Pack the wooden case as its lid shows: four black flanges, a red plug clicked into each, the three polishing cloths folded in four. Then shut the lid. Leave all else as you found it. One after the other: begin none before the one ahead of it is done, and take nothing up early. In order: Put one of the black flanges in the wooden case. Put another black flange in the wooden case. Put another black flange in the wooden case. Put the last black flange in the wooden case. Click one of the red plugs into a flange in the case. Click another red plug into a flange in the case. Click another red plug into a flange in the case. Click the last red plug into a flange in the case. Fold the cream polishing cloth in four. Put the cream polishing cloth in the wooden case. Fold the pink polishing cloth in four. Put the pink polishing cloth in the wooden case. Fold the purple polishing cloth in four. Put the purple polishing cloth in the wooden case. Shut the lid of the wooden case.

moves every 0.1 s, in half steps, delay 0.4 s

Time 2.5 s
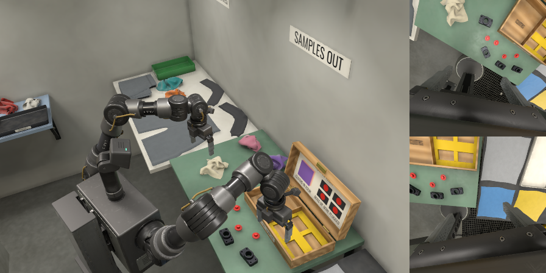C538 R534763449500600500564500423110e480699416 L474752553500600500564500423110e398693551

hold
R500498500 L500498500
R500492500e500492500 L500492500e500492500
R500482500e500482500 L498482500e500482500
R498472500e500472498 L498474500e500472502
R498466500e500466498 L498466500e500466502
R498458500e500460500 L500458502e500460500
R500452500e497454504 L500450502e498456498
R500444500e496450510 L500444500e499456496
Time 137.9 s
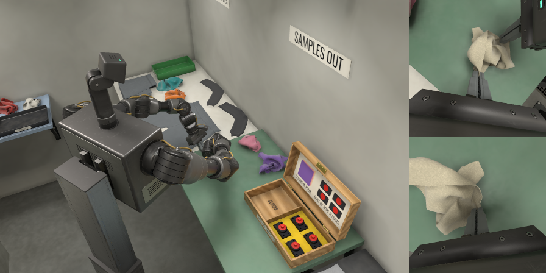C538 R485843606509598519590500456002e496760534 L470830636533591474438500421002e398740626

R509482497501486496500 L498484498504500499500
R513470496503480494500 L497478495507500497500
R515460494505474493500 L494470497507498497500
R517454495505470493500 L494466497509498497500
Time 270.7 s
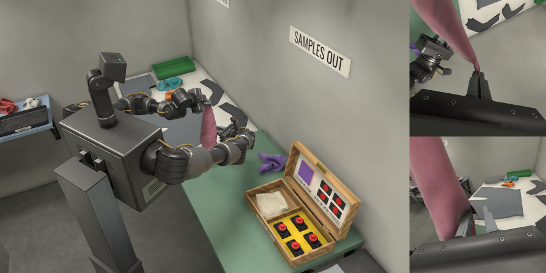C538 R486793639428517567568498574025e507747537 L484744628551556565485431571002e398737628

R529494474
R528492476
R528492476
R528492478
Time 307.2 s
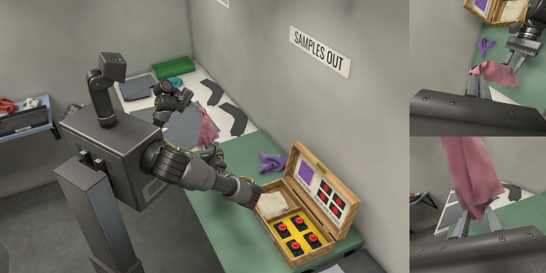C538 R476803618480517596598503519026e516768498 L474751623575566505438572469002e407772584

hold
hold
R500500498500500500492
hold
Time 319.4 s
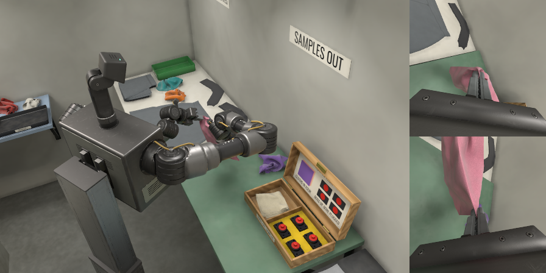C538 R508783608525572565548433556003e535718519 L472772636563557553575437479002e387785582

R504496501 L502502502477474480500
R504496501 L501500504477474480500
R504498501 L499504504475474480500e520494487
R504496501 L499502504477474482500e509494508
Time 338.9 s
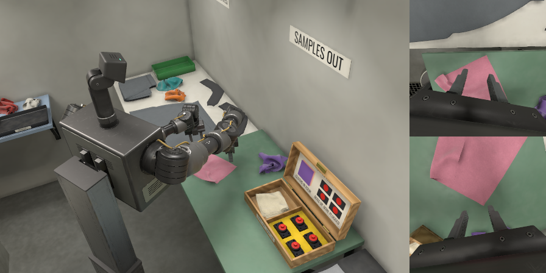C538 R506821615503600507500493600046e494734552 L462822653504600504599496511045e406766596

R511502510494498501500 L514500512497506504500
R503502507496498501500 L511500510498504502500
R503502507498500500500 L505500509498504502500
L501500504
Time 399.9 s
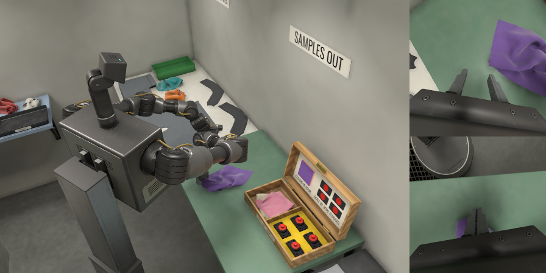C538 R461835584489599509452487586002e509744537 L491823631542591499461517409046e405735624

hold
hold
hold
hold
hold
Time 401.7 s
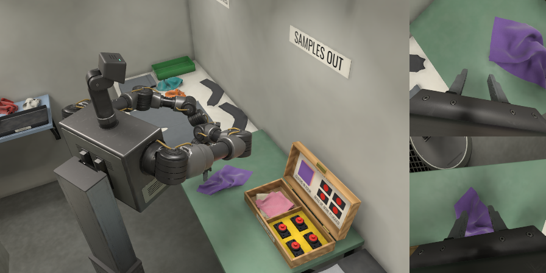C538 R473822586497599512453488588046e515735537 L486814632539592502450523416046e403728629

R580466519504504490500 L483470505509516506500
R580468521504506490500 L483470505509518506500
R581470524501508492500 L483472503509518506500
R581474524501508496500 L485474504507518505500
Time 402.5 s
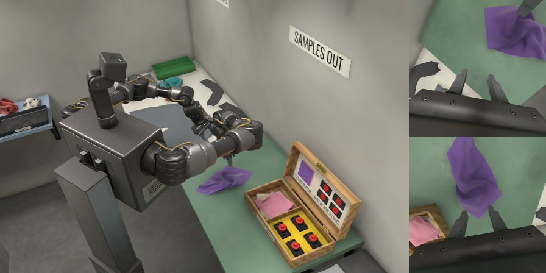C538 R505809595509598515459489591046e524722533 L480803634533594506431529434046e399716634

R550488516500506498500 L491486503504512501500
R535492510 L494490501504508501500
R521494508500502500500 L496494499
L498496498
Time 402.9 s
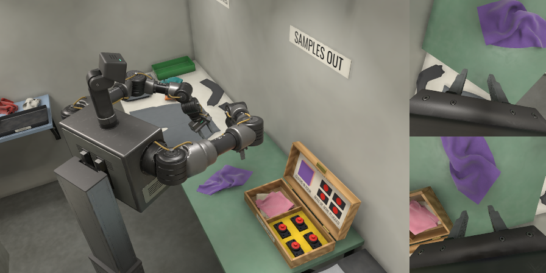C538 R520805600510599514465490593046e524719534 L477798634532594507423531444046e398712636

R502498500
hold
R500500500
hold
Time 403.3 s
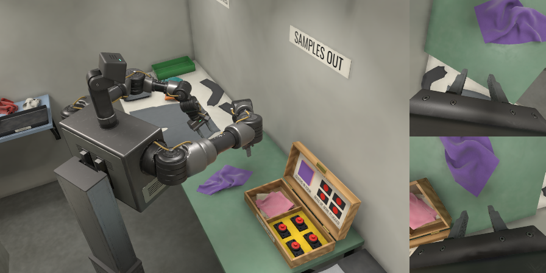C538 R525804602510599513467491594046e523717535 L476797634532594507421531448046e397710636

R500504500 L500504500
R500514500e500508502 L500514500e502510498
R500530500e500524502 L500530500e502524498
R500546500e500540502 L500546500e502540498
R500554500e498550500 L500554502e500550498
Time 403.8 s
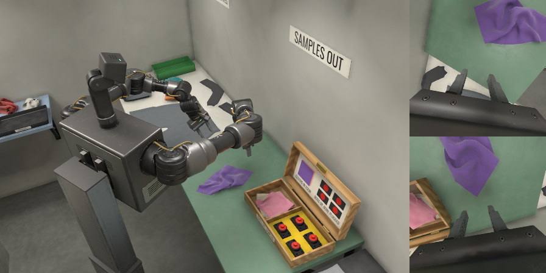C538 R525804602511599514467491594046e523718535 L476797634532594507421531448046e397710636

R500544500e500542500 L500544502e500542500
R498540500e500540500 L500538500e500540500
R498538498e502540500 L498538498e500540500
R498542498e500544500 L498544500e500544500
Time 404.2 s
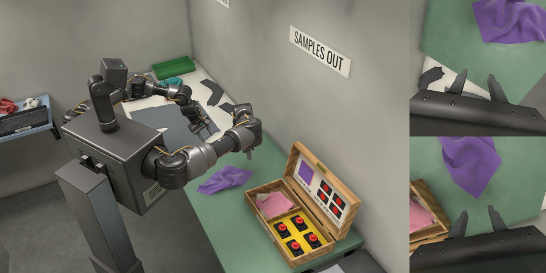C538 R525813602511599514467491594046e523725535 L476806634532594507421531448046e397718636

R502540500e500540500 L500540500e500542500
R502538500e500538500 L500538500e500540500
R500534500e500536500 L500534500e500536500
R498528500e502530500 L500526500e500530500
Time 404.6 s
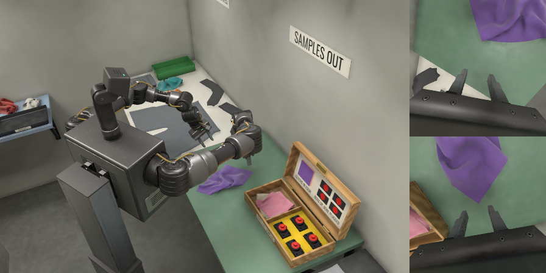C538 R525821601511598514467491594046e523733535 L476814634532594507421531448046e397726636

Re504520501 L500514500e500518502
hold
hold
hold
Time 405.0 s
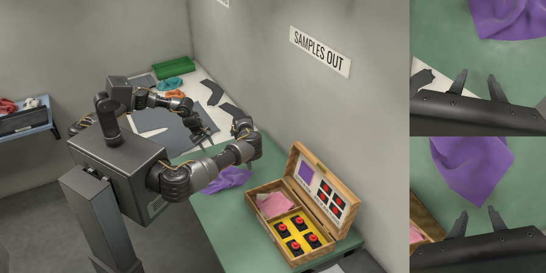C538 R525829602511599514467491594046e523741535 L477821635532594507421531448046e397734636

hold
hold
R502506500
R502510502498502502500
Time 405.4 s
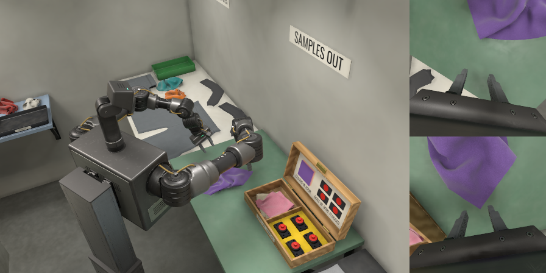C538 R525829602511598514467491594046e523742535 L477822635532594507421531448046e397734636

R504518503495504503500
R507526505491506507500
R509538508488506508500
R509544510488506510500
R509540508490506509500
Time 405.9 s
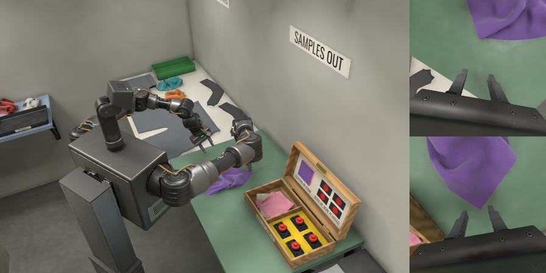C538 R526831602510599512468492594046e522743537 L477822634532594507421531448046e397734636

R506536503490506509500
R505520507
R504506513498502502500
R507502505498502500500 L498498500
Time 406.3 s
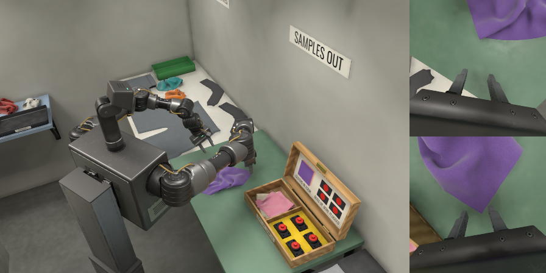C538 R527839604503600504473497596046e509748547 L477822635532594507421531448046e397735636

hold
hold
hold
hold
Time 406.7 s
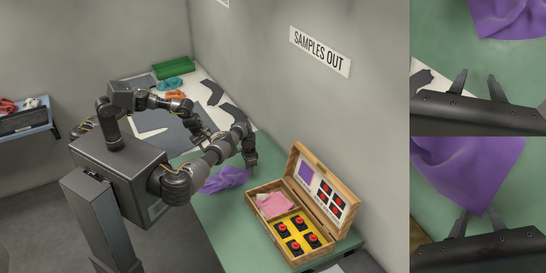C538 R528842605500600500474500597046e496752554 L476822635532594507421531448046e397734636

R498500500
R500502500
R500504498
R500506498
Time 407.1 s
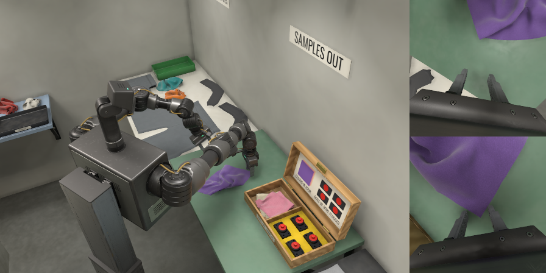C538 R528842605500600500475500597046e496753554 L476822634532594507421531448046e397734636

R500506500
R500504500
R498504500
R500504500
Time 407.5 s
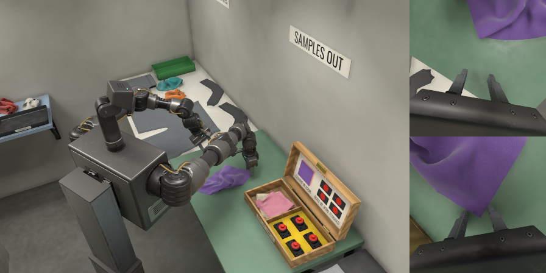C538 R528843604500600500475500597046e496753554 L476822634532594507421531448046e397734636

R500506500500500500490
R500506500500500500490
R500504500500500500497
R500504500500500500504
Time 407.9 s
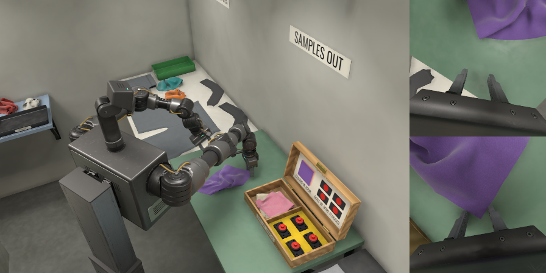C538 R528844605500600500475500597046e496754554 L476822635532594507421531448046e397734636

R500506500500500500496
hold
R498504498
hold
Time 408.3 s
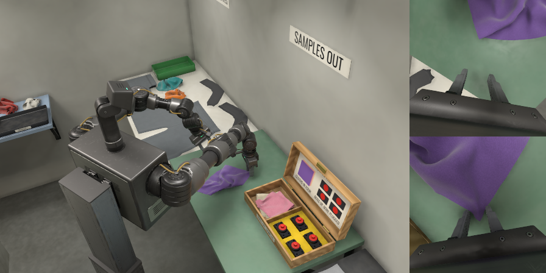C538 R528844605500600500475500597037e495754554 L476822634532594507421531448046e397734636

R500504500500500500492
R500506500
hold
R500504498
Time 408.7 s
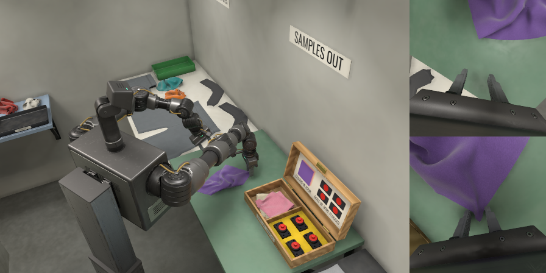C538 R528844605500600500475500597032e496754554 L476822634532594507421531448046e397734636

R500504500500500500494
R500506500
hold
R500504500
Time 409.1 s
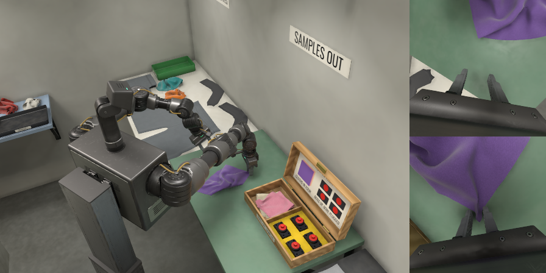C538 R528844605501600501475500597024e496754553 L476822634532594507421531448046e397734636

R500504500500500500493
hold
R500506498
hold
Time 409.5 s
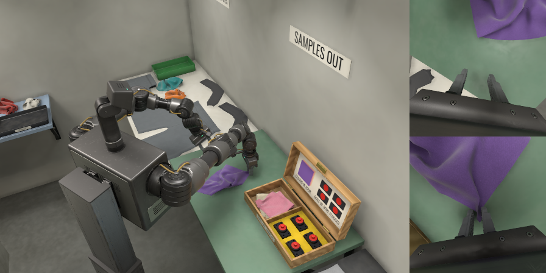C538 R528844605500600501475500597018e496754553 L476822634532594507421531448046e397734636

R500504500498500500496
hold
R500506500500498500495
hold
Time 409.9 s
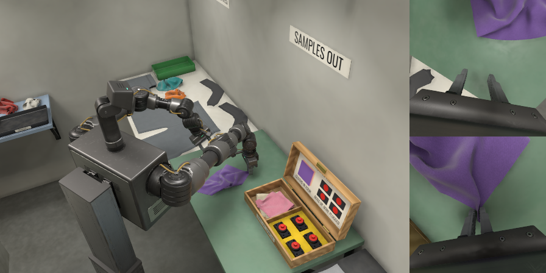C538 R528844605500600501475499597011e496754553 L476822634532594507421531448046e397734636

R500504498500500500500
hold
hold
hold
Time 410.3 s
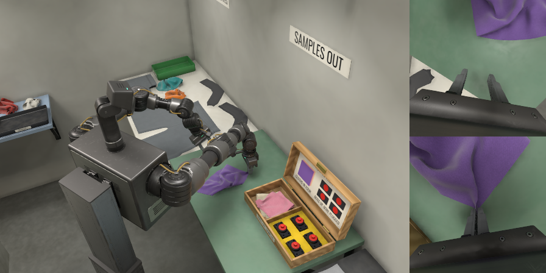C538 R528844605500600500475500597002e496754554 L476822634532594507421531448046e397734636

hold
R501500496e513488494
R501496492e533474487
R504490490502500498500e548470482
R506482489e553470476
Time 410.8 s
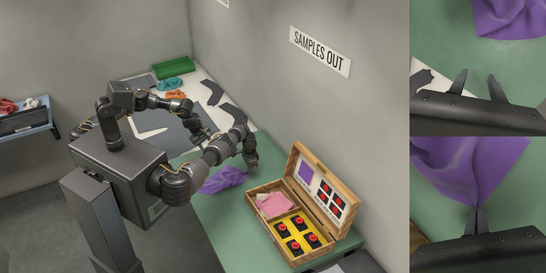C538 R528844605500600500475500597002e496754554 L476822634532594507421531448046e397734636

R508472487502500498500e555468473
R509474485502500498500
R511476484
R514484478502500500500
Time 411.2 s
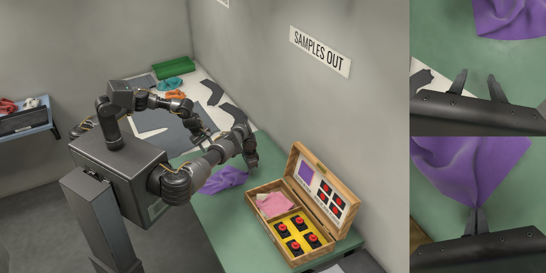C538 R529842603501600501475499597002e504748550 L476822635532594507421531448046e397734636

R518490477502500498500
R520494477502502498500
R520494477
R520494475
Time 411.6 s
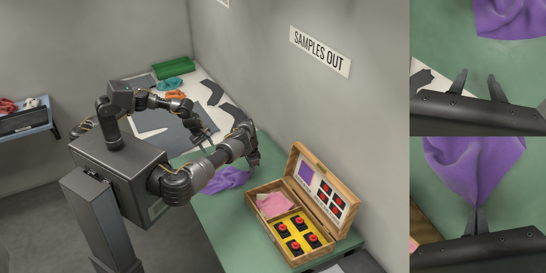C538 R531837600503600503475498597002e514743544 L476822635532594507421531448046e397734636

R520494475
R520494475502502498500
R520492477
R517494481
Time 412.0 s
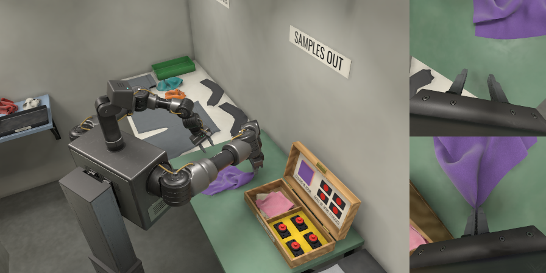C538 R536836595503600504476497597002e521741538 L476822634532594507421531448046e397734636

R513494484
R508496489
R505498493
hold
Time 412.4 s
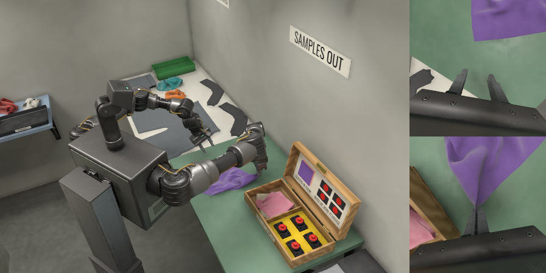C538 R540835590504600505476496597002e526740532 L476822634532594507421531448046e397734636

hold
R500500500
hold
hold
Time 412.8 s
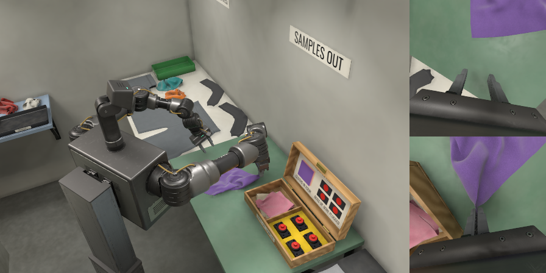C538 R541834588504600505476496597002e527739531 L476822635532594507421531448046e397734636

R497500504 B500500499
R497500506 L502500498500502500500 B500500497
R495500507500498500500 L507500495 B500500493
R495500507 L512500492500502500500 B500500489
R494500511502498500500 L516500488500504500500 B500500486
R491500517502496500500 L516500488 B500500483
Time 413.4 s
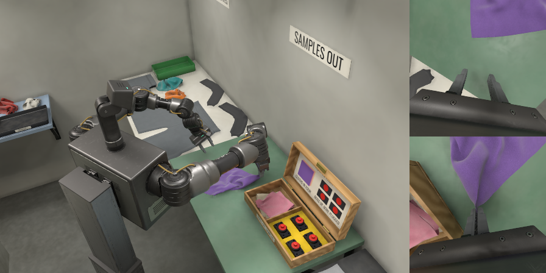C538 R541835589504600505476496597002e527739531 L477822634532594507421531448046e398734636

R484498526 L514500490500502500500 B500500481
R481498531500494500500 L510500491500502500500 B500500479
R478500537500492498500 L507498495 B500500479
R477500541500492498500 L505498495500502500500 B500500478
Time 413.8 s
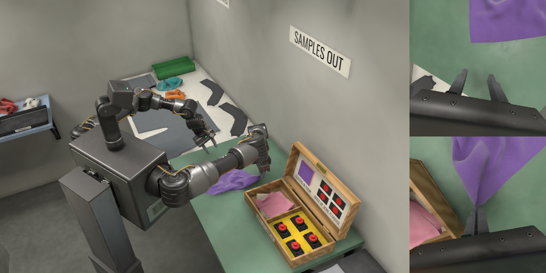C538 R543835586504600505478496598002e527739528 L484822630533594505418531452046e405735634

R475500542500492500500 L505500497 B500500478
R475500542500492500500 L502500498 B500500479
R475500542500492500500 B500500480
R475498542500492500500 L495500503 B500500482
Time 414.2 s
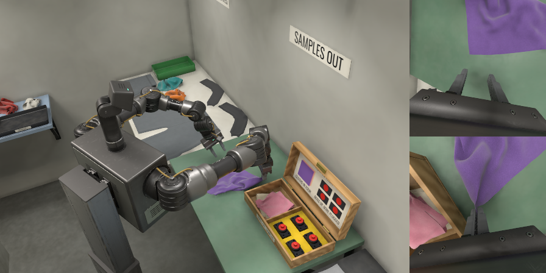C538 R544835583505600505480496598002e523740526 L493822622533594503414531459046e416735632

R477498541500494500500 L493500505500498500500 B500500485
R477500539500494498500e456506543 L490500509 B500500488
R480500533500494498500e459506538 L488498510500498500500 B500500491
R485500528500494500500e463506530 L488500512500496500500 B500500495
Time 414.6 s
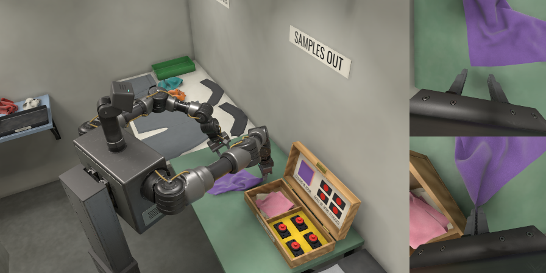C538 R545835582504600505480496598002e515742528 L502822615533594500412531465046e424735630

R488500520500496500500e469510527 L486500512
R491500517 L486500512500498500500
R492498513 L490498509500498500500
R494500509500498500500e480510513 L495500505
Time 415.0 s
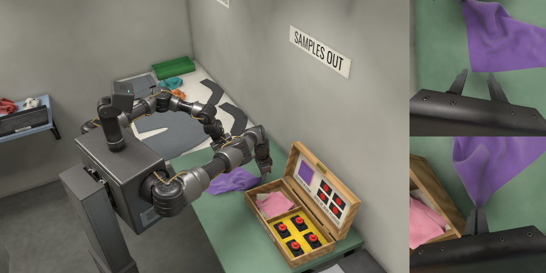C538 R543834585505600505479496598002e507743533 L503822613533594500411531466046e426734631

Re487508508 L498500502
hold
hold
R500500500
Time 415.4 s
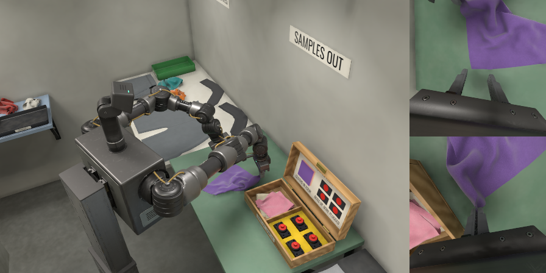C538 R541834588505600505477496597002e503745536 L501822615533594500412531465046e424734632

hold
Le496516501
Le491534503
Le488550502
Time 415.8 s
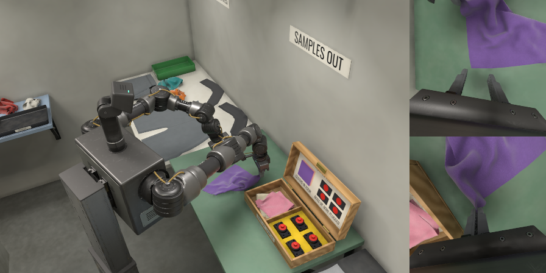C538 R541835588505600505477496597002e502746536 L501822616533594500412531464046e424734633

Le490552498
L500500500e491554494
Le493554491
Le494554489
